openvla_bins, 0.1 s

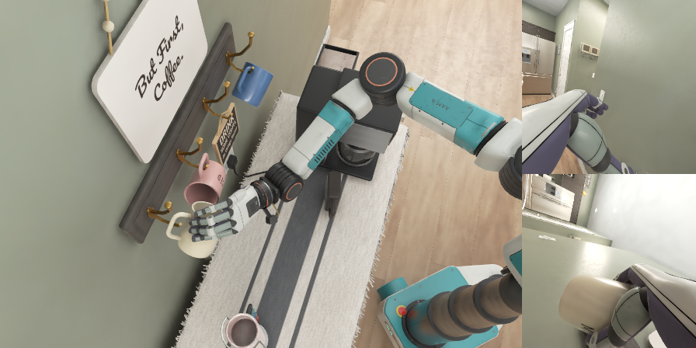R -130 109 889, -98 19 5, 3 38 -92, 71, tips 16 -1 123, 21 88 123, 5 81 124, -12 80 120, -28 77 107. L 149 330 611, -72 -12 68, 59 -62 52, 93, tips 15 10 122, 21 -103 119, 4 -105 123, -13 -106 119, -28 -101 98. Camera 1292, -5 -42 -90

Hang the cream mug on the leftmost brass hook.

126 130 132 128 128 128 152 128 128 128 128 129 129 128 128 128 128 127 128 128 128 128 128 128 128 128 128 128 255 128 128 128 128 128 128 128 128 128 128 128 128 128 128 128
